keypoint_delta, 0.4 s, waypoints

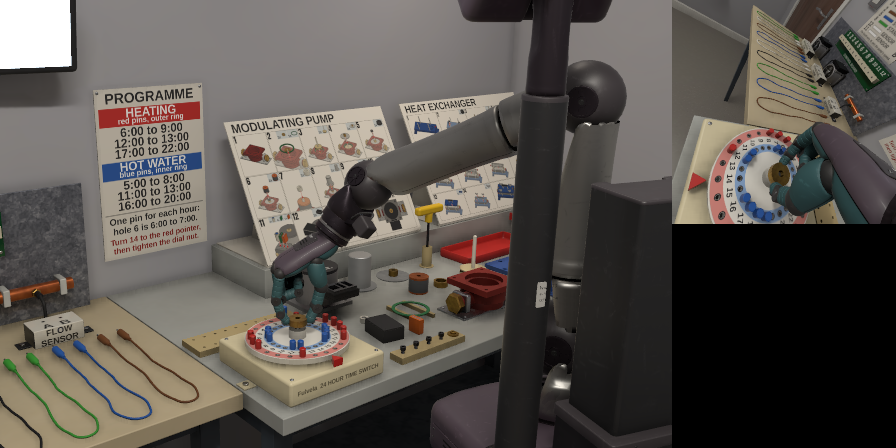R -54 498 1175, 0 100 -1, -98 0 -18, 14, tips 14 27 124, 15 65 125, 7 45 63, -10 43 56, -22 42 51. Base. Camera 585, 0 28 96, 100 -1 0

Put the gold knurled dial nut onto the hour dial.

R500500500507500500495500498t500497500i500505500m500499501r500500500l500500500 B500500500
